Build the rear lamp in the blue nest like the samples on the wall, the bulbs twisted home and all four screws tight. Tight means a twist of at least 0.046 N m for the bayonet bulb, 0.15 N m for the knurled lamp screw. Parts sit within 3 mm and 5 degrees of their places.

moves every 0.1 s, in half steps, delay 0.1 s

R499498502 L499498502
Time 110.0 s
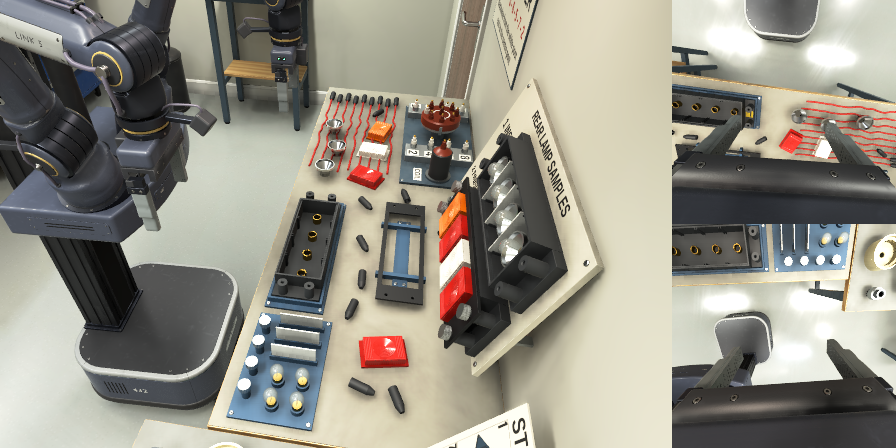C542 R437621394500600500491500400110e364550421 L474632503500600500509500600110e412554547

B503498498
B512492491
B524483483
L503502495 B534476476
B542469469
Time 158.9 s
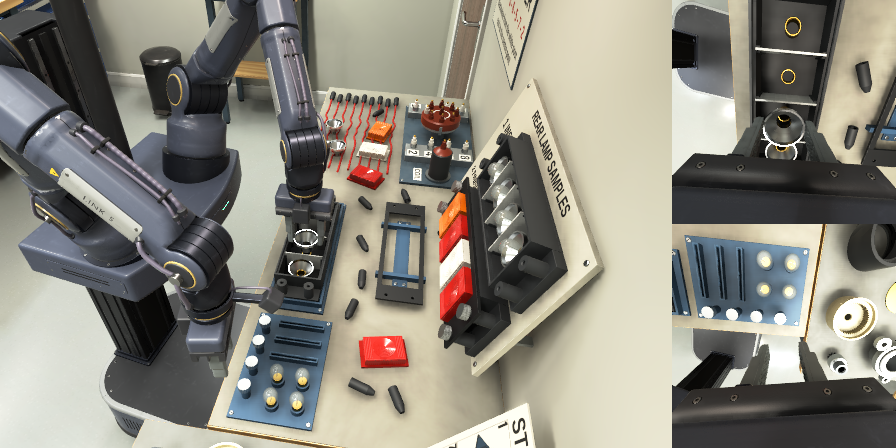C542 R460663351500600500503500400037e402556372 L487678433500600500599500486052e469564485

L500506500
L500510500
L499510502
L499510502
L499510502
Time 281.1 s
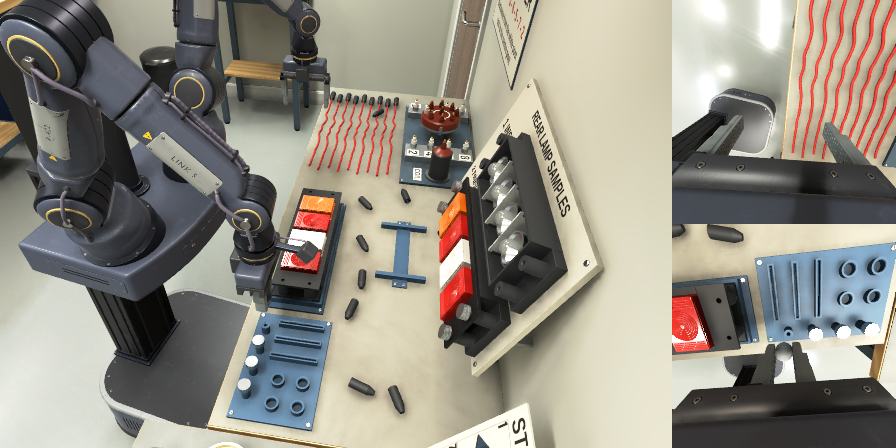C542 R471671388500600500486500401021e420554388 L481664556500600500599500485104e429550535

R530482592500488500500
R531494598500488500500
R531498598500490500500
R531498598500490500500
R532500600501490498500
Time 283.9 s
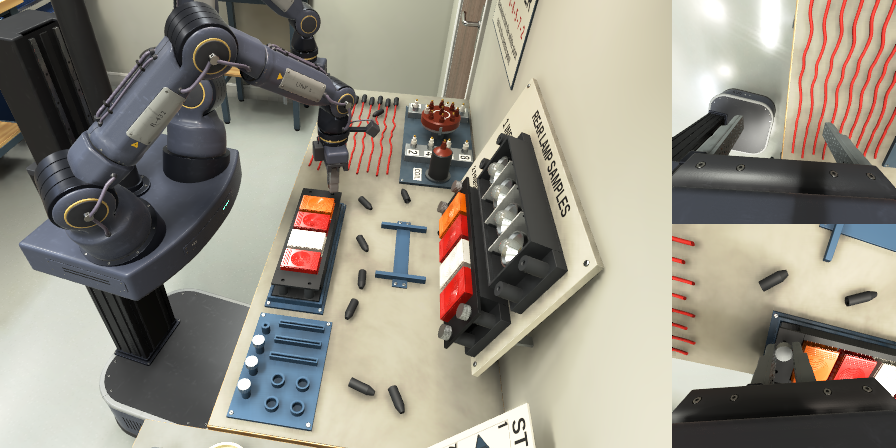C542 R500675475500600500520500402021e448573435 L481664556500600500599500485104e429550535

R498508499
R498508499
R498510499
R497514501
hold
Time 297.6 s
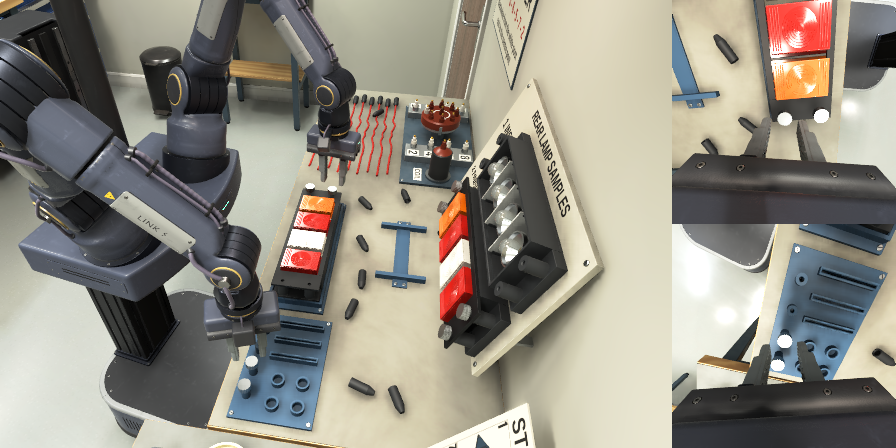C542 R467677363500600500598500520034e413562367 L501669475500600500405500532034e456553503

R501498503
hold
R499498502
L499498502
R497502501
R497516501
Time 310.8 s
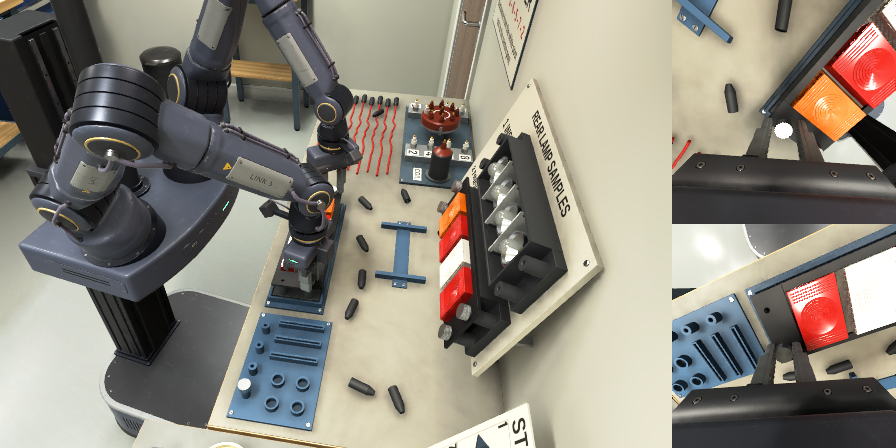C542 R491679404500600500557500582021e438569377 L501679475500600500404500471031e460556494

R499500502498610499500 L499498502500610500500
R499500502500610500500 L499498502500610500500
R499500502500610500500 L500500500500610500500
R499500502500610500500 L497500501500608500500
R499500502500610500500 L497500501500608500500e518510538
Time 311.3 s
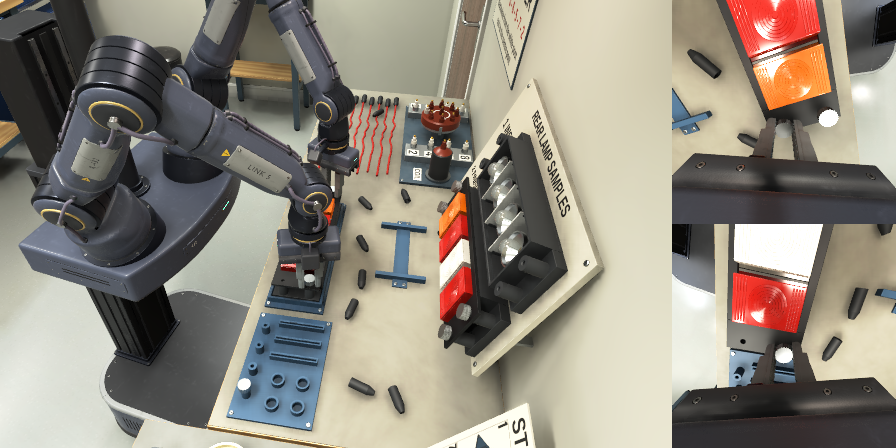C542 R490679404500600500600500503021e438566384 L501679475500600500420500560021e463557502

R499500502499610497500 L497500501500608500500
R502500501499608497500 L497500501500608500500
R502500501500610500500 L497500501500610500500
R502500501500610500500 L497500501500610500500
R502500501498610499500 L497500501500610500500
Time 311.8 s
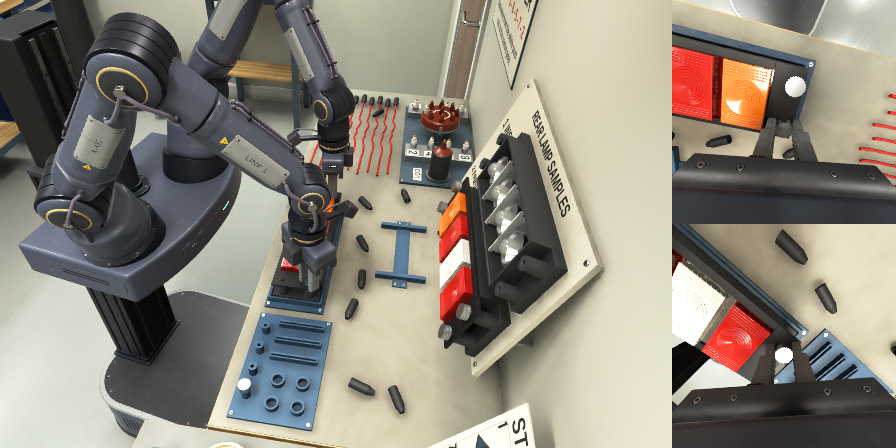C542 R490679404499600500553500415021e438563393 L501679475500600500511500599020e467559511

R502500501499610497500 L499500502500610500500
R502500501499608497500 L499500502500608500500
R503500499498606499500e507498548 L499500502501606498500
R501500498500610500500 L499500502501610498500
R501500498498610499500 L499500502500608500500
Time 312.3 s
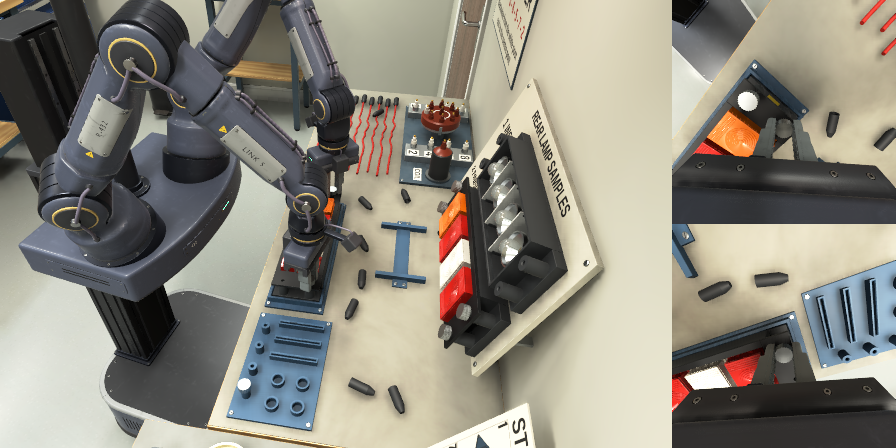C542 R490679404499600500444500417021e439561407 L501679475500600500595500531020e471563519

R501500498498608499500 L499500502500608500500
R501500498498606499500 L499500502501608498500
R501500498498610499500 L499500502501610498500
R501500498498608499500 L499500502501608498500
R499500497498608499500 L499500502501608498500
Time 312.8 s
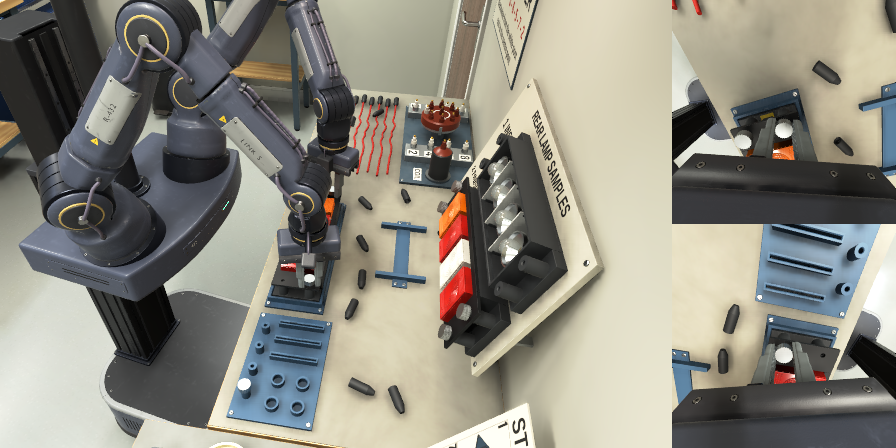C542 R491679404500600500400500506021e440563420 L501679475500600500575500433020e474567526

R499500497498610499500 L499500502500608500500
R499500497498608499500 L499500502500608500500e516522527
R498500499498602499500 L499500502501602498500
R498500499498562499500 L499500502500562500500
L500500500500522500500
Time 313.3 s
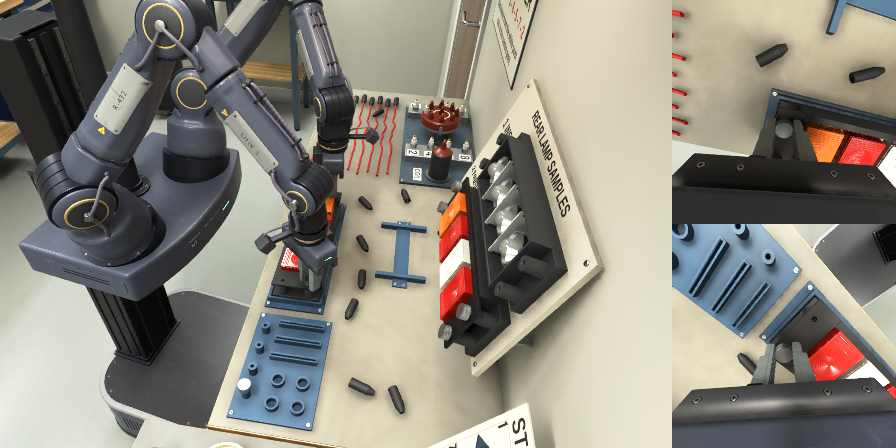C542 R491679404500600500444500583021e441565430 L501679475500600500493500400020e477571531

hold
hold
hold
R498500499500492500510 L500500500500490500510
R498500499500478500500 L500500500500476500500
R498500499498444499500 L500500500500442500500
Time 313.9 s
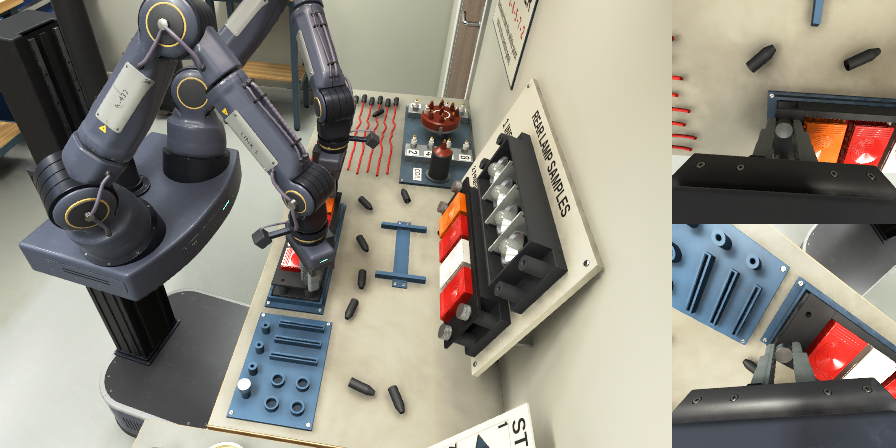C542 R491679404500600500450500587021e442566431 L501679475500600500485500401020e477571531

R497500498500410500500 L500500500500408500500
R497500498500394500500 L498500499500392500500
R497500498500390500500 L497498498501388498500
R497500501500390500500 L496498499501388498500
R498498499500390500500 L498498499500390500500
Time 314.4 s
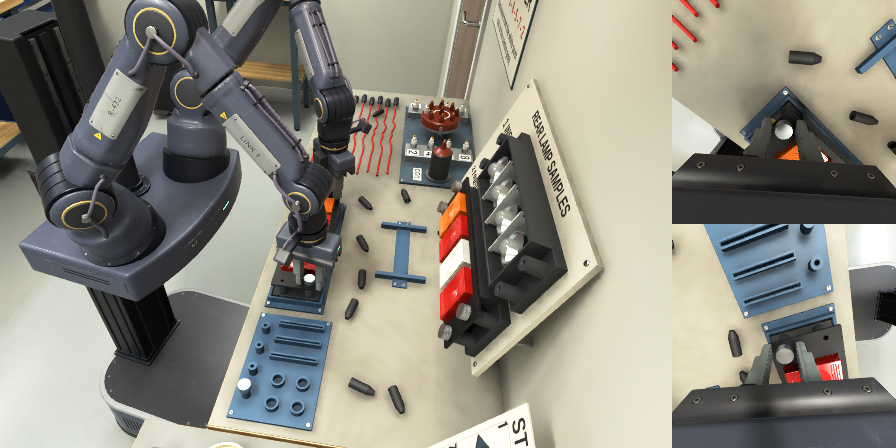C542 R491679404500600500401500514031e440562418 L501679475500600500569500428030e474566525

R498498499500390500500e498496460 L498498499500390500500
R498498499500390500500 L498498499500390500500
R497498501500390500500 L497498501500390500500
R497498501500392500500 L498498499500392500500
R500498500500390500500 L497500501500390500500
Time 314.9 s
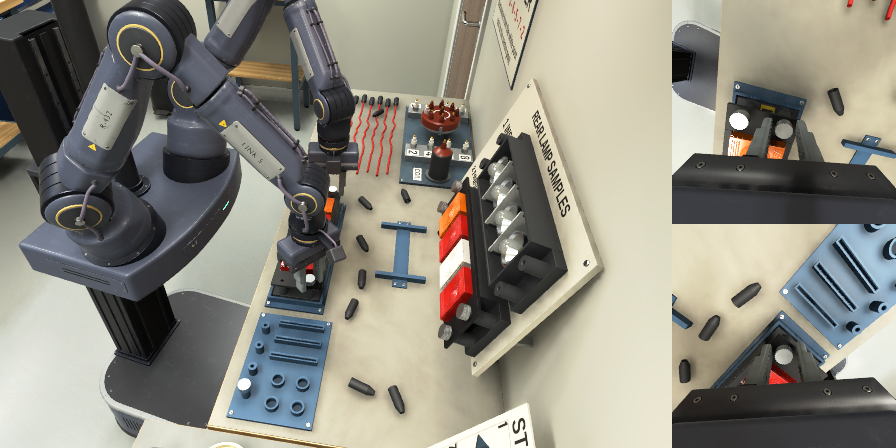C542 R491679404500600500430500428031e439561409 L501679475500600500599500513030e471563520

R498500499500394500500 L497500501500392500500
R497498501500394500500 L497498501500394500500e492492480
R497498501500392500500 L498498499500392500500
R497498501500392500500 L500500500500390500500
R498498499500390500500 L500500500500390500500
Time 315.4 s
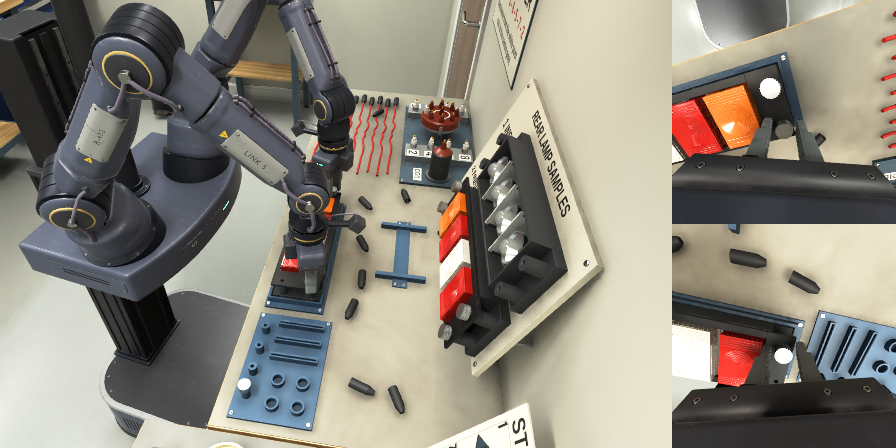C542 R491679404500600500527500404031e438562397 L501679475500600500539500592030e468560513

R498498499500392500500 L497498501500394500500
R498500499500392500500 L497498501500392500500
R499500502500394500500 L497498501500392500500
R499498502500394500500 L498498499501392498500
R497498501500392500500 L497500501500392500500
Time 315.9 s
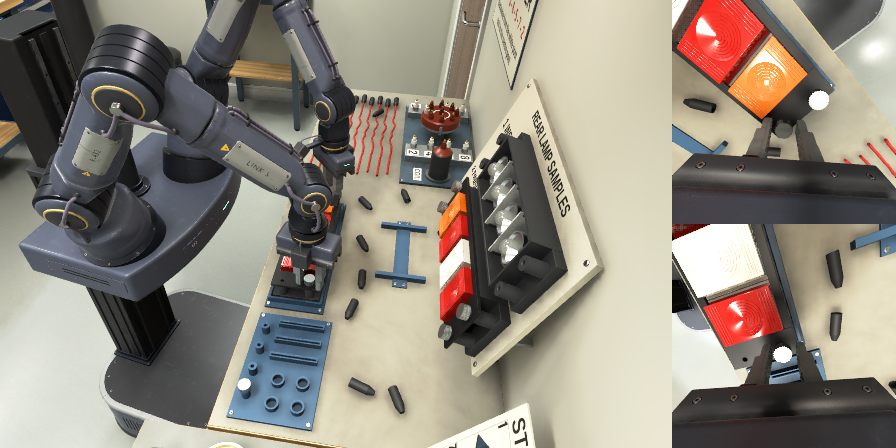C542 R491679404500600500597500475031e438565386 L501679475500600500440500580030e464557505

R497498501500392500500 L497500501500394500500
R497500501500390500500 L499498502500390500500e489498469
R498500499500392500500 L498498499500392500500
R497498501500392500500 L497500501500394500500
R499498502500402500469 L497498501501402498469
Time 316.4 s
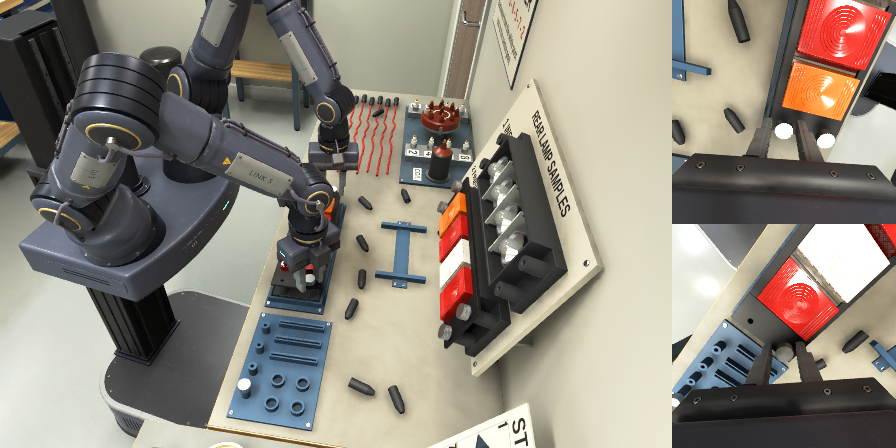C542 R491679404500600500563500578031e437570375 L501679475500600500403500478030e460556493

R499498502500446500500 L499498502501446498500
R499498502500498500500 L500498500500500500500
R499498502500554500500 L499500502500554500500
R497500501500592500500 L497500501500592500500
R498500499498608499500 L499500502500608500500
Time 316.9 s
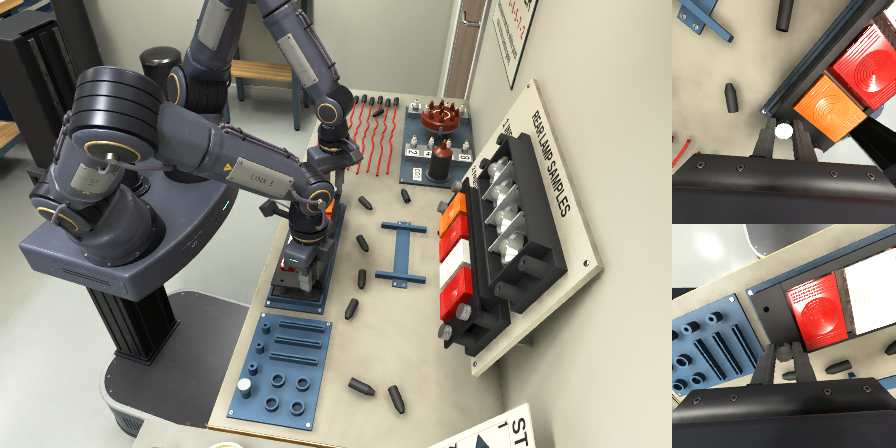C542 R491679404500600500557500582021e438570376 L501679475500600500404500471021e460556494

R498500499498610499500 L499500502500610500500
R500500500500610500500 L499500502500610500500
R500500500500608500500e502484540 L499500502500606500500e520508542
R500500500498608499500 L499500502500606500500
R500500500498610499500 L499500502500610500500
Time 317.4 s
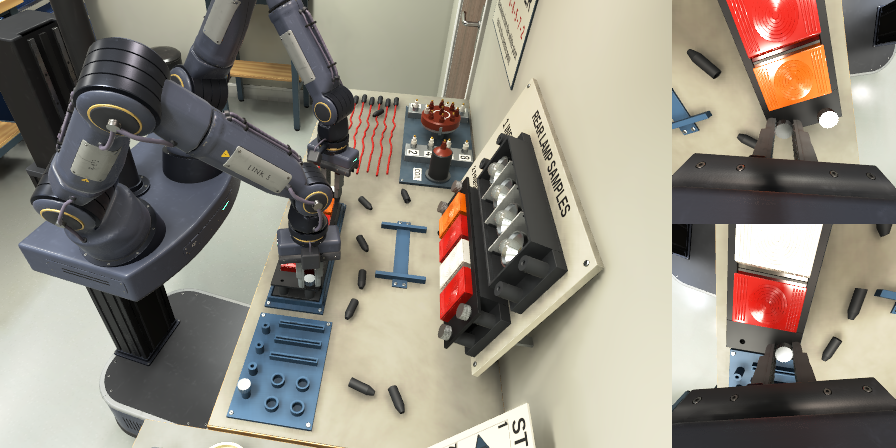C542 R491679404500600500600500503021e438566384 L501679475501600500420500559020e463557502

R500500500498610499500 L499500502500610500500
R500500500498610499500 L499500502500610500500
R500500500498610499500 L499500502500610500500
R500500500499610497500 L499500502500608500500
R502500501499610497500 L499500502502610501500
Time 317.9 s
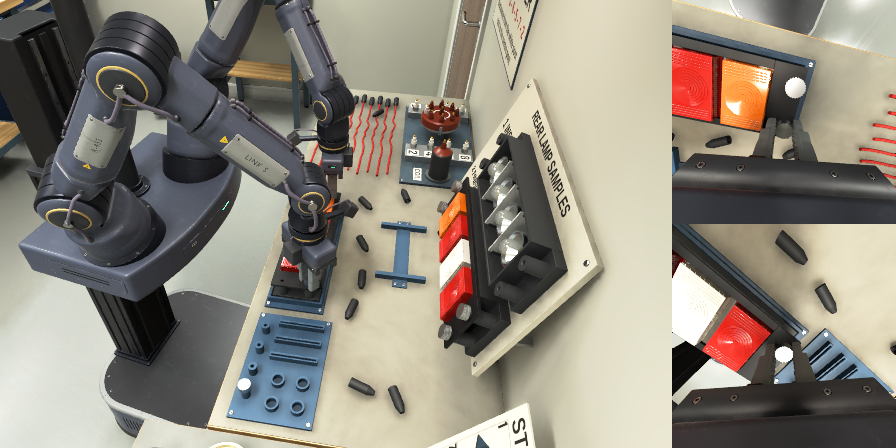C542 R490679404499600500544500410021e438562396 L501679475500600500521500598020e468560513

R501500498498608499500 L500500500502610501500
R501500498498608499500 L500500500500608500500
R501500498498608499500 L497500501500606500500
R501500498498608499500 L497500501501608498500
R501500498498608499500 L497500501500610500500
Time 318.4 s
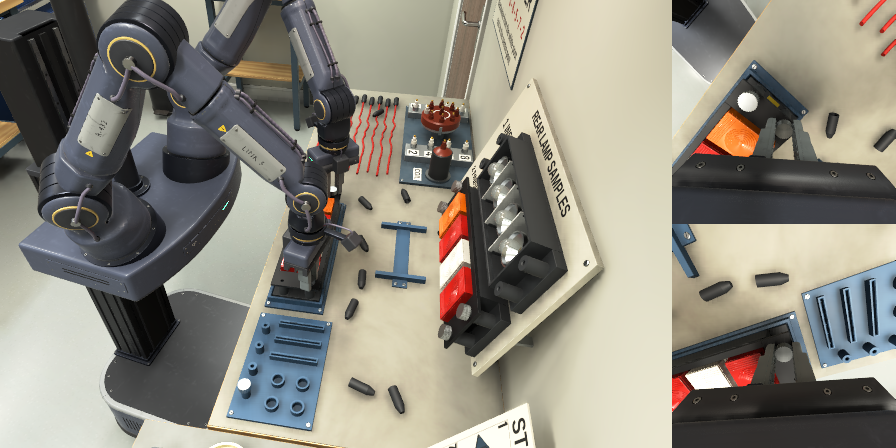C542 R490679404500600500453500412021e439561404 L501679475500600500591500541020e471562518

R501500498498610499500 L497500501500610500500
R501500498498610499500 L497500501500608500500
R501500498498610499500 L497500501500608500500
R499500497500610500500 L497500501500610500500
R499500497500610500500 L497500501500610500500
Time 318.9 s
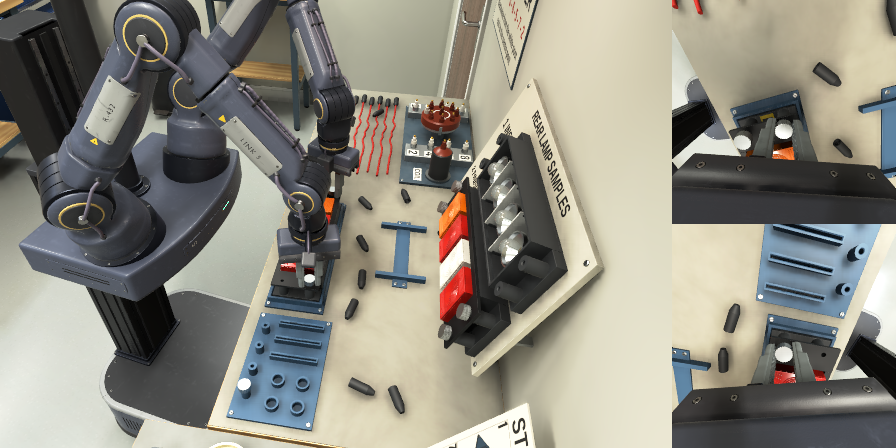C542 R491679405500600500400500495021e440562417 L501679475500600500582500442020e473566525

R499500497498606499500 L497502501500608500500e516522527
R499500497497608501500 L497502501500610500500
R499500497497600501500 L497502501500600500500
R498500499498562499500 L497500501500562500500
hold
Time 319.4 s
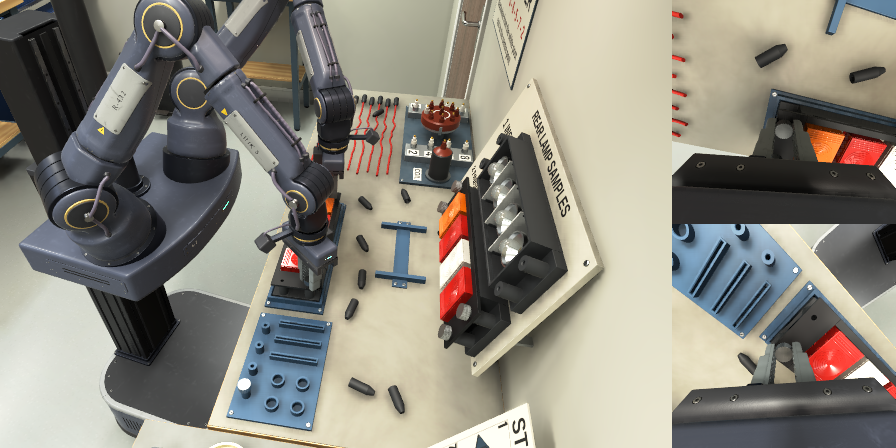C542 R491679404500600500448500586021e441566431 L501679475500600500487500401020e477571531

R498500499500504500500
hold
hold
R498500499500492500510 L497500501500492500510
R498500499500478500500 L497500501500478500500
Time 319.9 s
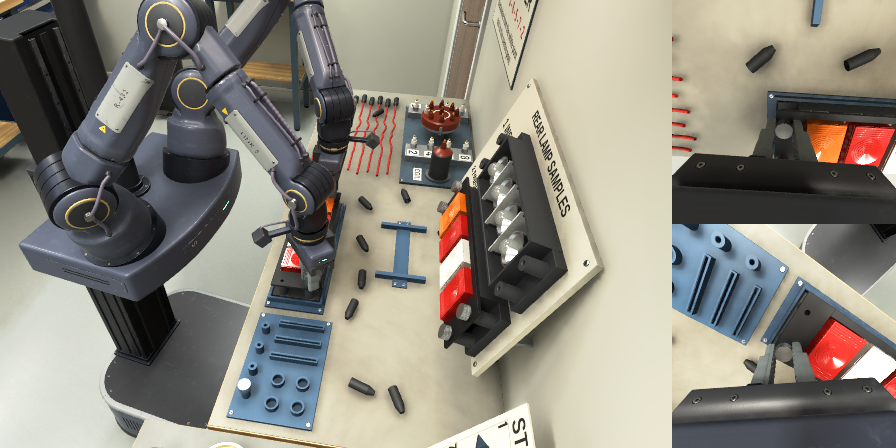C542 R491679404500600500452500588021e441566431 L501679475500600500483500401020e477571531

R498500499500442500500 L497500501500442500500
R498500499500408500500 L497500501500408500500
R498500499500394500500 L498500499500392500500
R498500499500390500500 L498498499500388500500
R497498498500390500500 L498498499500390500500
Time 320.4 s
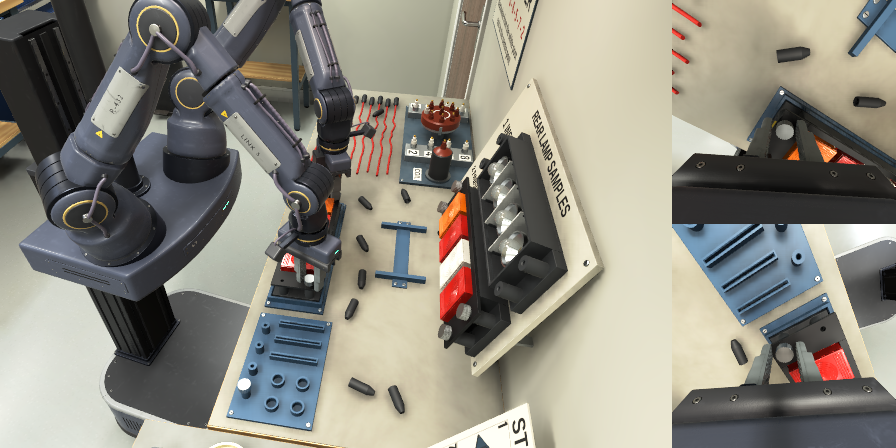C542 R491679404500600500410500544031e441563423 L501679475500600500544500410030e475568528

R496498499500390500500 L498498499500390500500
R497498501500392500500 L498498499501392498500
R498498499500394500500e499498461 L498498499501392498500
R498498499500394500500 L497498501500392500500
R497500501502390501500 L497498501500390500500e492492483
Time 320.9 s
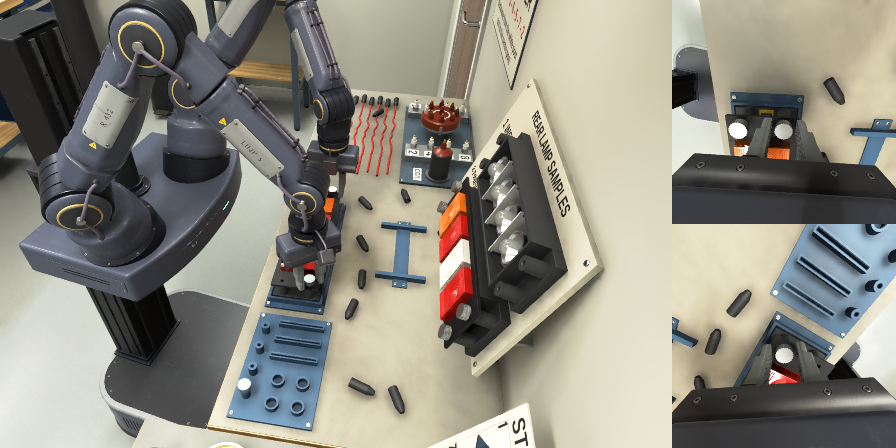C542 R491679404500600499417500445031e439561411 L501679475500600500600500492030e472564521

R498498499500390500500 L498498499500390500500
R498498499500390500500 L498498499498390499500
R497498501500392500500 L497498501498392499500
R497500501500390500500 L497498501500390500500
R497500501500390500500 L498498499500390500500
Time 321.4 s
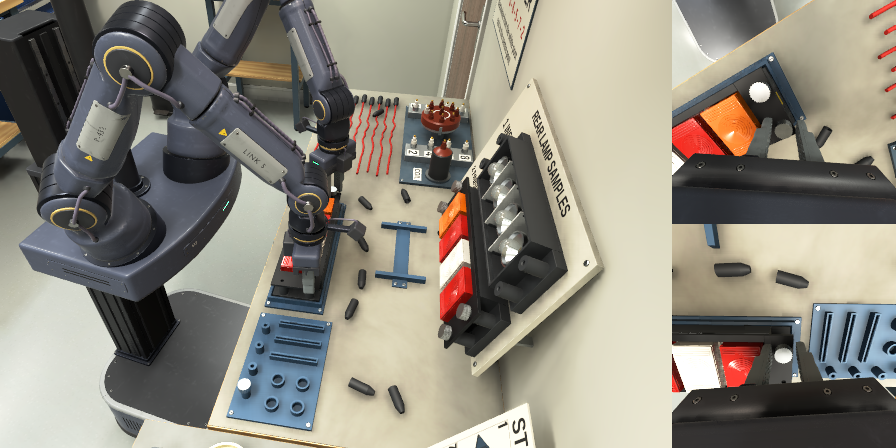C542 R491679404500600500506500400031e438562399 L501679475500600500557500582030e469561515

R500498500500392500500 L498500499500392500500
R500498500500394500500 L497500501500392500500
R497498501499392502500 L499498502500392500500
R497498501500392500500 L497498501500392500500
R497500501500392500500 L498498499500392500500
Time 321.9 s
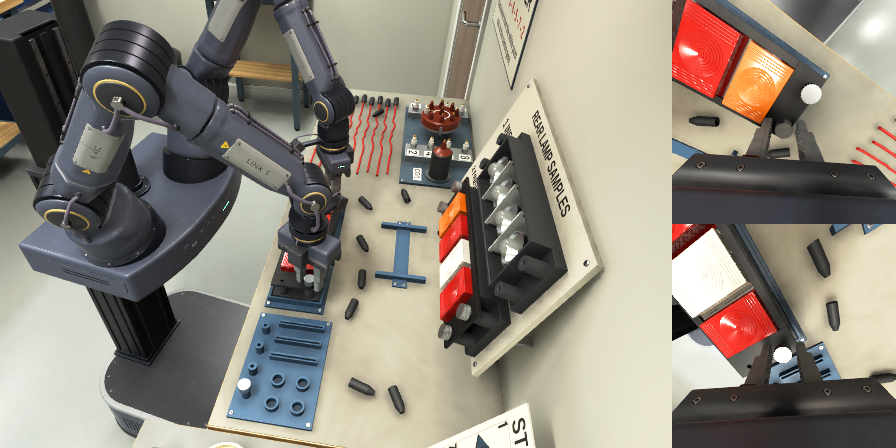C542 R491679404500600500593500464031e438565386 L501679475500600500449500586030e464557505

R497500501500390500500 L498498499500390500500
R497500501500390500500 L499498502498390499500
R498498499500392500500 L497500501498392499500
R499498502500390500500 L497500501500390500500
R500498500500390500500 L500498500500392500500e489498466
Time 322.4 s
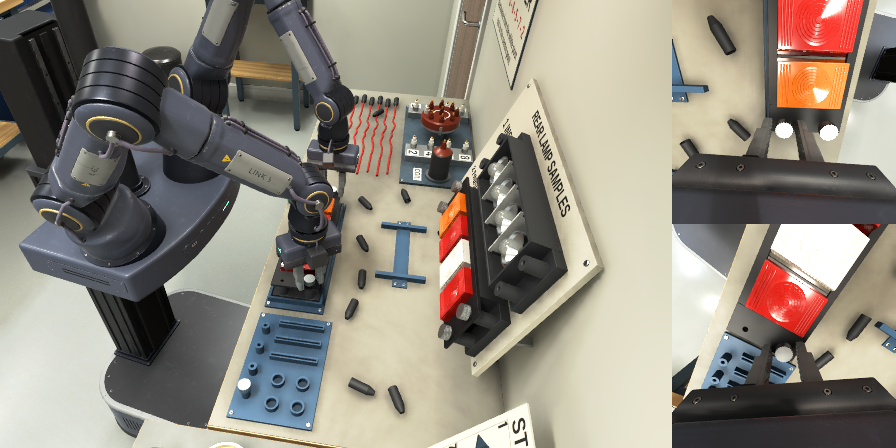C542 R491679404500600500584500554031e438569378 L501679475500600500400500509030e461556498

R498498499500398500469 L500498500500400500469
R497500501500446500500 L497500501500446500500
R497500501500500500500 L497498501500498500500
R499498502500554500500 L498498503500552500500
R499498502500592500500 L499498502500592500500
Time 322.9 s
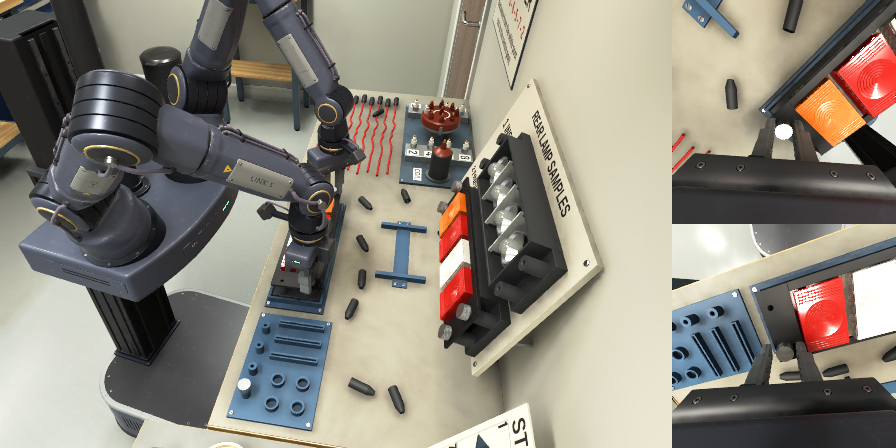C542 R491679404500600500537500593031e438571373 L501679475500600500414500449021e459556492

R499498502498606499500 L498498503500608500500
R499498502498608499500 L498498503500610500500
R499498502500608500500e502482537 L499498502500610500500
R500498500500608500500 L499498502500610500500
R500498500498610499500 L499498502500610500500
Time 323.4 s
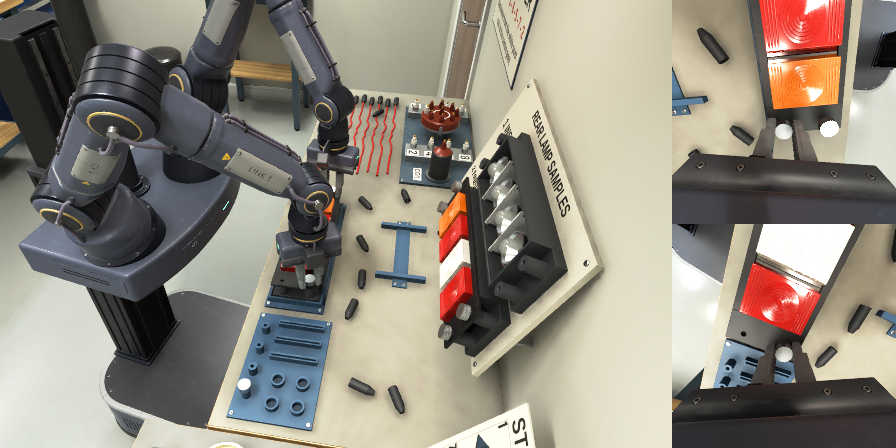C542 R491679404500600500597500524021e438567381 L501679475500600500409500541020e463557501

R500498500498612499500 L499498502500610500500
R500498500500608500500 L499498502500608500500
R500498500500610500500 L500498500500610500500
R500498500498608499500 L500498500500608500500e517512533
R500500500498608499500 L500500500500608500500
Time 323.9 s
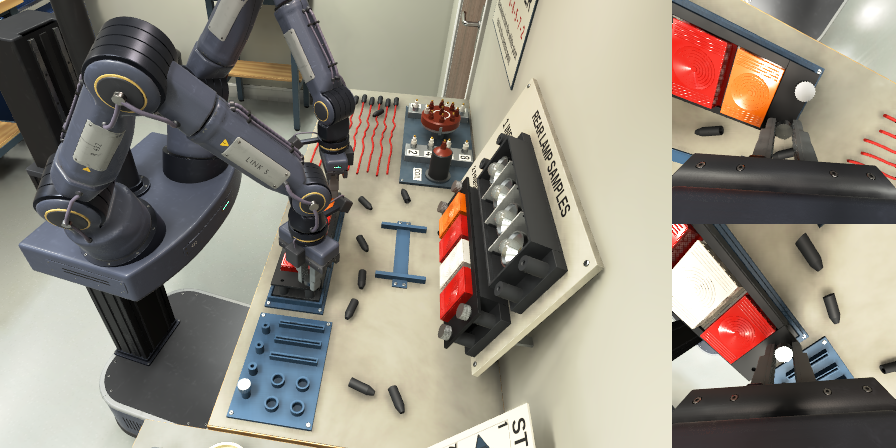C542 R490679404499600500561500421021e438563393 L501679475500600500501500600020e467559511

R501500498499610497500 L500500500500608500500
R501500498498608499500 L500500500500608500500
R501500498498606499500 L498500499500608500500
R501500498498610499500 L498500499500610500500
R501500498498610499500 L498500499500610500500
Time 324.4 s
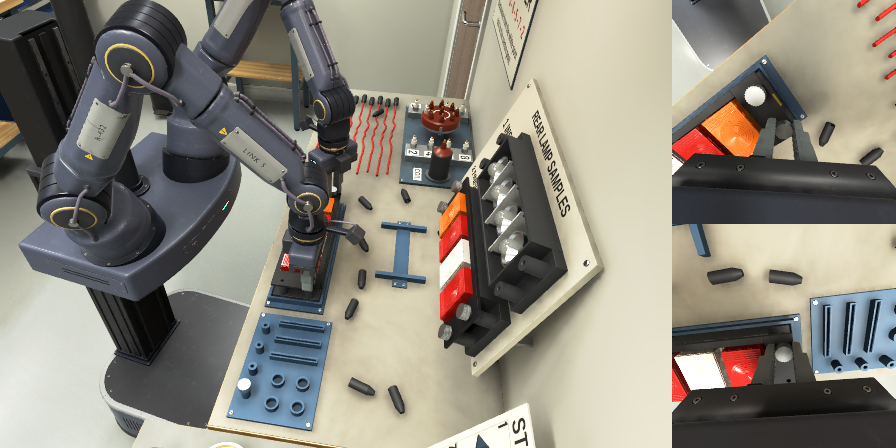C542 R490679404500600500473500404021e439562402 L501679475500600500581500559020e470562517

R501500498498608499500 L498500499500608500500
R501500498498610499500 L498500499500610500500
R499500497498610499500 L498500499500610500500
R499500497498610499500 L497500498500610500500
R499500497498608499500e507510558 L497500498500608500500
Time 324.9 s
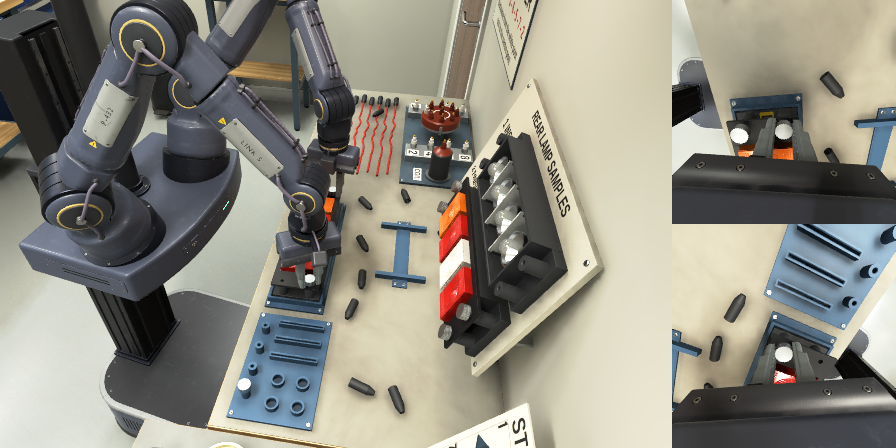C542 R490679405500600500401500485021e440562416 L501679475500600500587500450020e474566525

R499500497500608500500 L498500499500608500500
R499500497500610500500 L497500501500610500500e516522527
R499500497498608499500 L497500501500608500500
R498500499497602501500 L497500501500602500500
R498500499500562500500 L497500501500562500500
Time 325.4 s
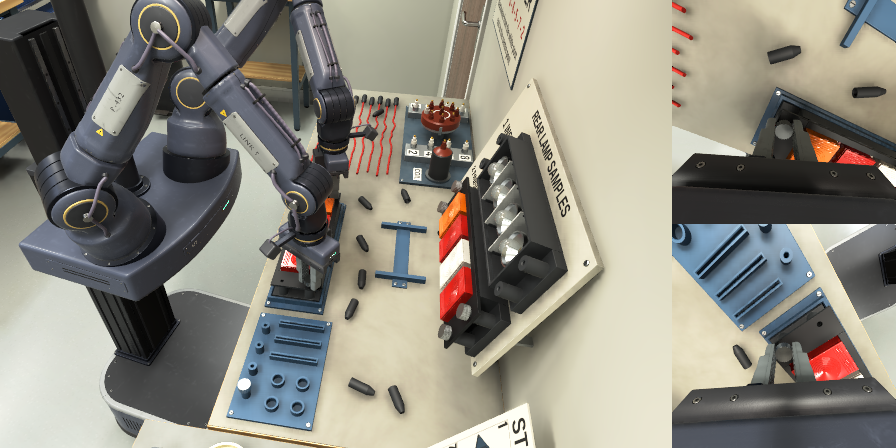C542 R491679404500600500430500571021e441564428 L501679475500600500511500401020e477570530

R498500499500522500500 L497500501500522500500
hold
L497500501500500500500
hold
R498500499500498500510 L497500501500498500510
R498500499500492500500 L497500501500492500500
R498500499500478500500 L497500501500478500500
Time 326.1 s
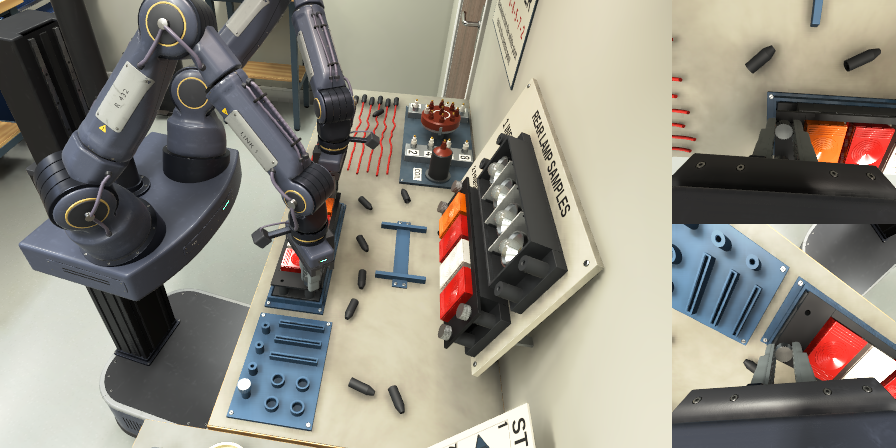C542 R491679404500600500452500588021e442566432 L501679475500600500483500401020e477572532

R498500499500442500500 L497500501500442500500
R498500499500408500500 L497500501500408500500
R497498501500394500500 L498498499500392500500
R497498498500392500500 L498496499500392500500
R496498499500392500500 L498496499500392500500
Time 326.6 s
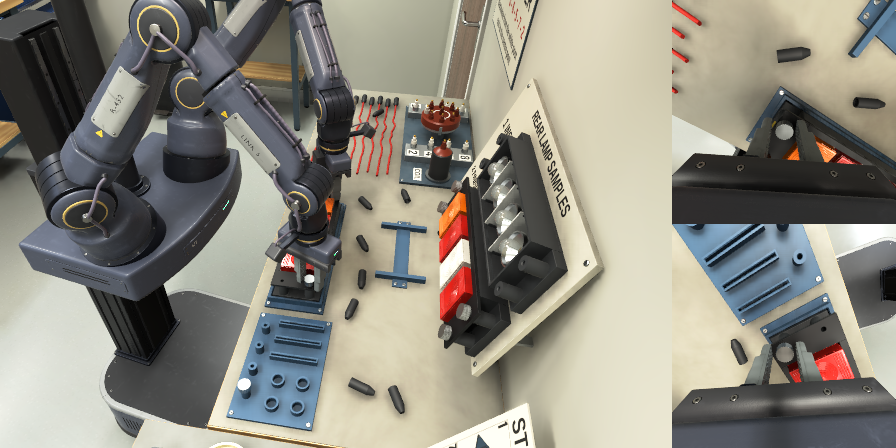C542 R491679404500600500410500543031e441563423 L501679475500600500544500410031e475568528

R498498499500392500500 L498498499500392500500
R498498499500390500500 L497500501500390500500
R498498499500390500500 L498498499500390500500e492490480
R497498501500392500500 L498498499500390500500
R497500501500390500500 L497498501500390500500
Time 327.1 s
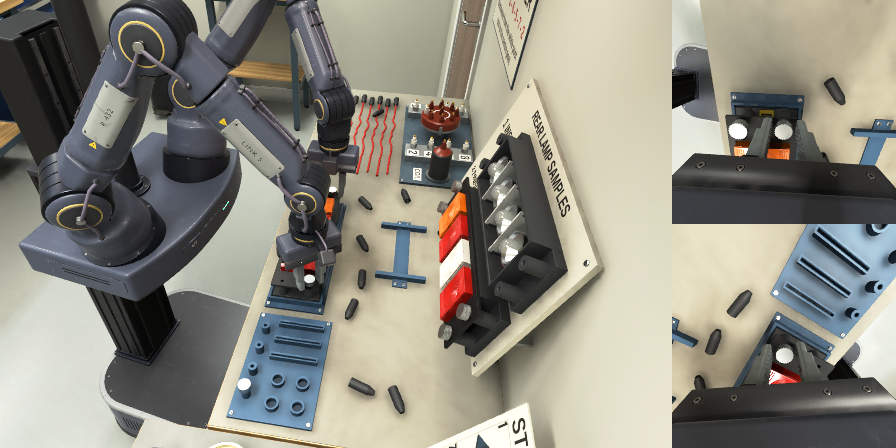C542 R491679404500600500417500444031e439561410 L501679475500600500600500492030e472564522

R497500501500390500500 L497498501500390500500
R497498501500394500500 L498498499500392500500
R498498499500392500500 L498498499500390500500
R498498499499392502500 L497498501500392500500
R498498499499390502500 L497498501500390500500
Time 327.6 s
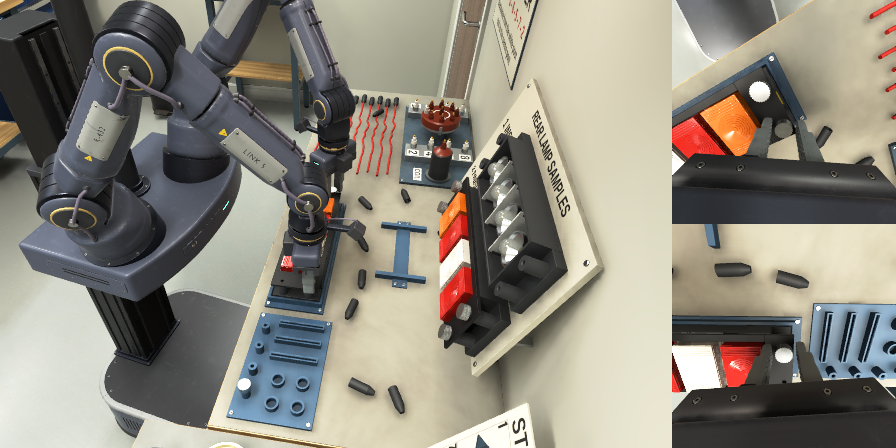C542 R491679404500600500506500400031e438562398 L501679475500600500557500582030e469561515

R499498502500394500500 L497498501500392500500
R497500501500394500500 L498500499500394500500
R497500501500392500500 L498500499500394500500
R498498499500390500500 L499498502500390500500e491494474
R498498499500390500500 L497498501500390500500
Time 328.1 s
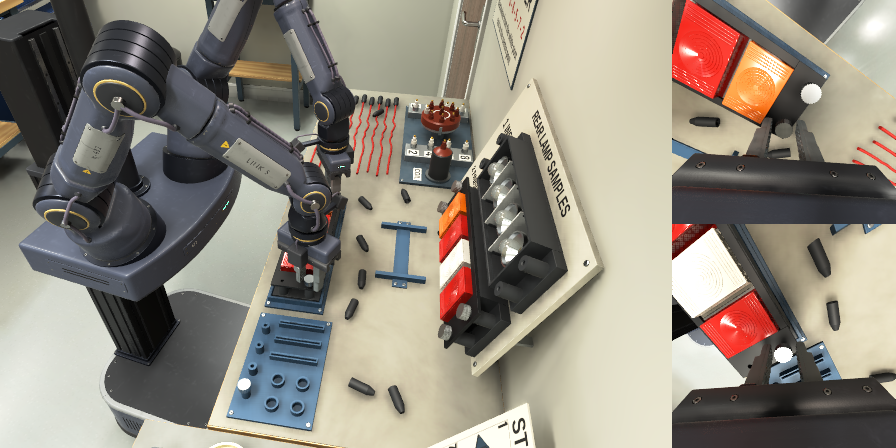C542 R491679404500600499589500455031e438565388 L501679475500600500458500591030e465558507

R499500502500392500500 L497500501500392500500
R499500502500390500500 L498498499500390500500
R497498501500394500500 L500498500500392500500
R497498501500390500500 L497498501500390500500
R497498501499390502500 L497498501500392500500
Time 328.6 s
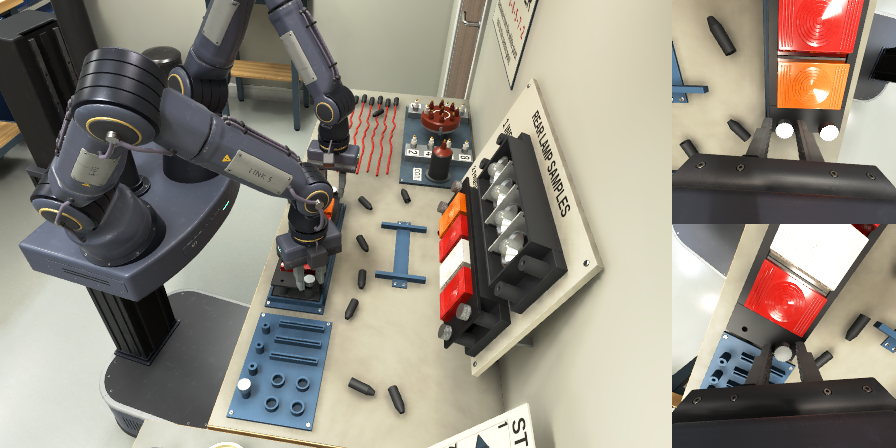C542 R491679404500600500578500562031e437569376 L501679475500600500400500499030e461556496

R500498500500400500469 L499498502501400498469
R500500500500446500500 L499500502501446498500
R497500501500498500500 L497500501500500500500e504502508
R496498502500554500500e501488520 L497500501500554500500
R497498501500592500500 L499498502500590500500
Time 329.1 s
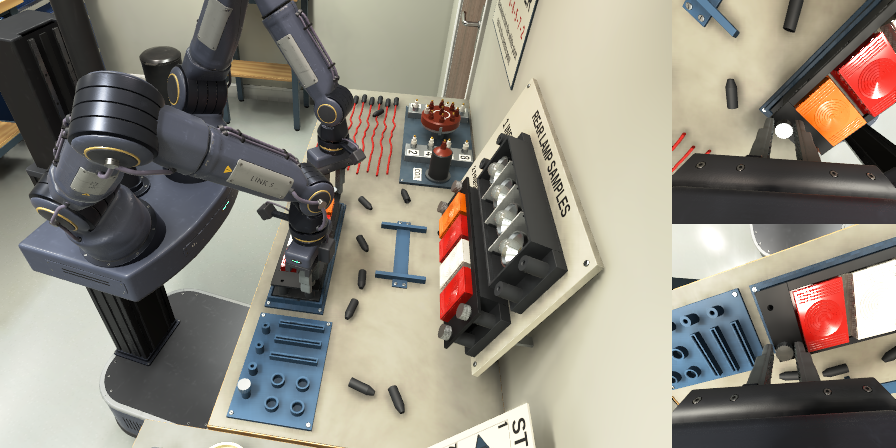C542 R491679404500600500536500593021e438572373 L501679475500600500414500450021e459556492

R499498502500608500500 L499498502500608500500
R499498502500608500500 L499498502500610500500
R499498502500608500500 L499498502500608500500
R499498502498610499500 L499498502500610500500
R499498502498608499500 L497498501500608500500
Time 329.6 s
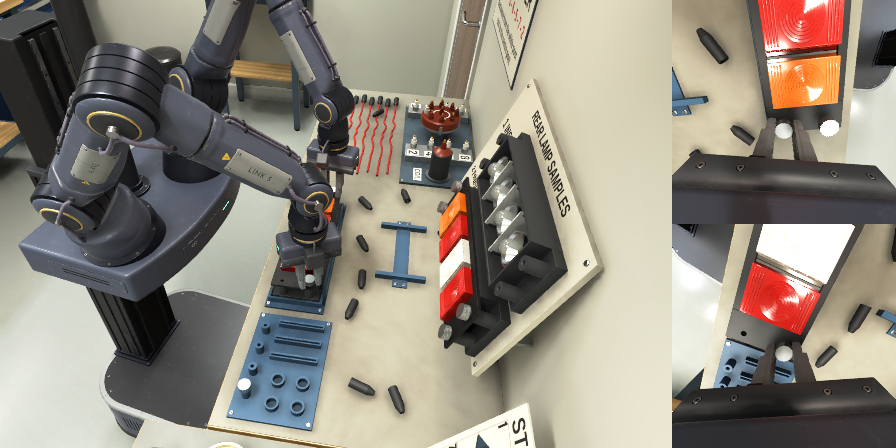C542 R491679404500600500597500523021e438567381 L501679475500600500409500542020e463557501

R499498502500608500500 L497498501500606500500
R500498500500608500500 L498498499500608500500
R502498501500610500500 L498498499500610500500
R502498501498610499500 L500498500500608500500
R502498501499610497500 L500498500500610500500
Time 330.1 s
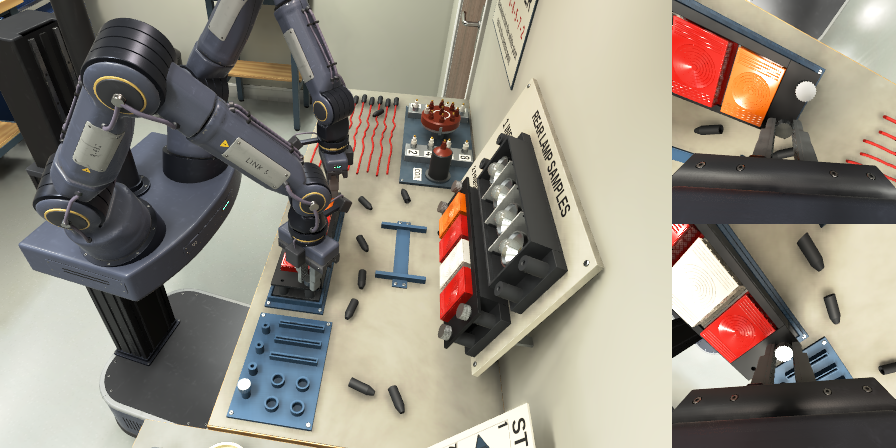C542 R490679404499600500570500428021e438564390 L501679475501600500490500599020e466559510

R503500499499606497500 L498498499500608500500
R503500499498608499500 L498498499502608501500
R503500499498610499500e506496549 L498500499502608501500
R503500499498610499500 L498500499500610500500
R502500497498610499500 L498500499500610500500
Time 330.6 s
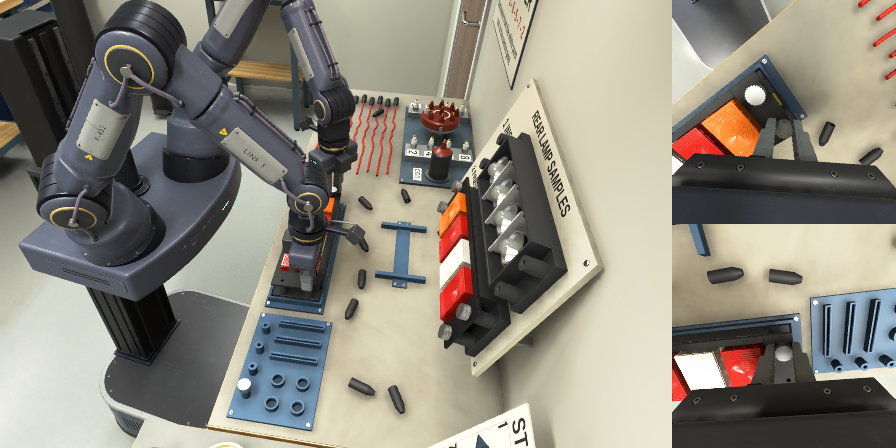C542 R490679405499600500463500407021e439561404 L501679475500600500587500550020e471562518

R502500497498608499500 L498500499500608500500e514516529
R502500497498610499500 L498500499500610500500
R502500497498610499500 L497500501500610500500
R501500496498608499500 L497500501500608500500
R501500496498608499500 L497500501500608500500
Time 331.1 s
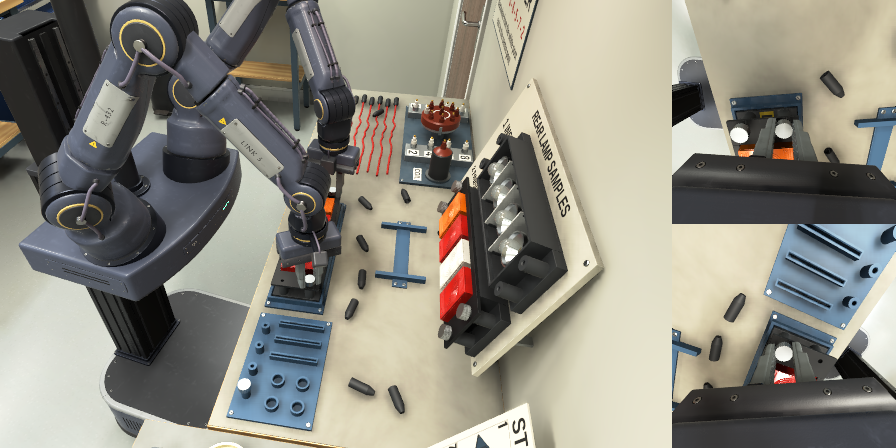C542 R490679405499600500403500475021e440562414 L501679475500600500591500460020e474566524

R499500497498608499500 L497500501500608500500
R500500500498604499500 L497500501500602500500
R500500500500570500500 L497500501500568500500
R500500500500534500500 L497500501500532500500
L497500501500512500500
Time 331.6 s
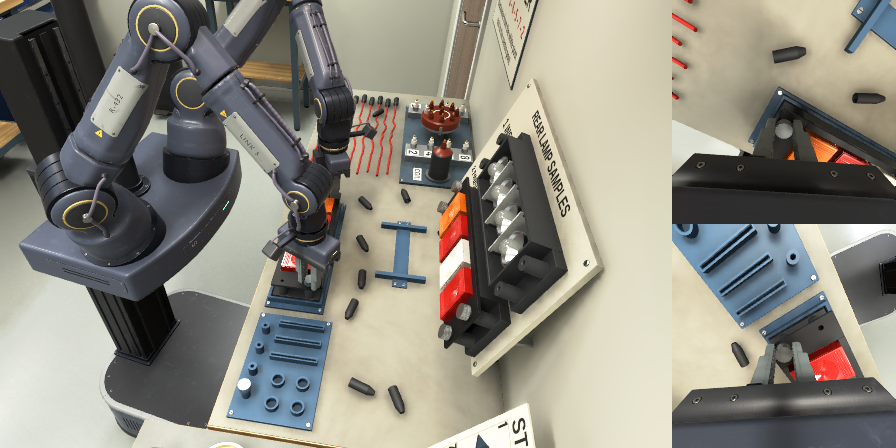C542 R490679404500600500420500560021e441564425 L501679475500600500525500403021e476570529

hold
hold
R500500500500540500500
R500500500498576499500
R500500500498560499500
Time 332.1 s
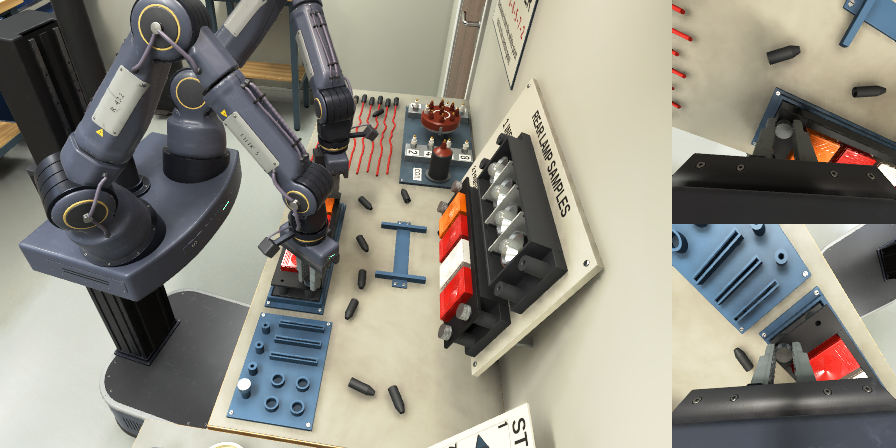C542 R491679404499600500432500573021e441564428 L501679475500600500520500402020e476570530

R498500499501530498500
hold
hold
R497500498499500502510 L497500501500500500510
hold
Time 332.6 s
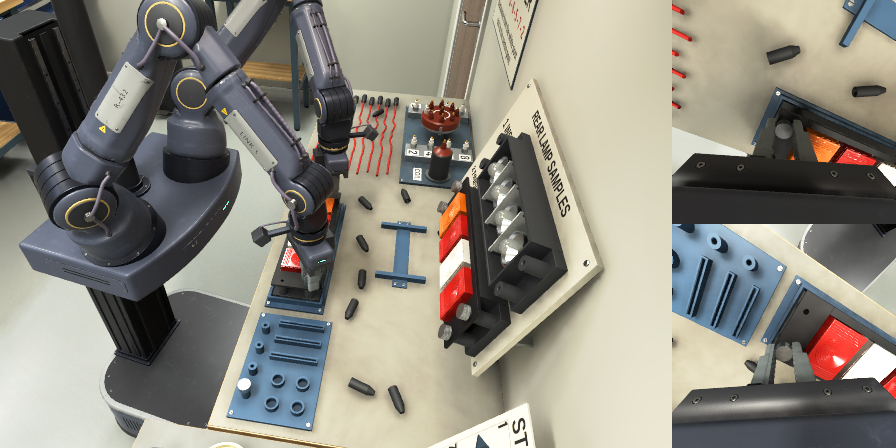C542 R491679404500600500455500589021e441566431 L501679475500600500520500402020e476570530

hold
hold
hold
L498498499
R498494499 L498494499
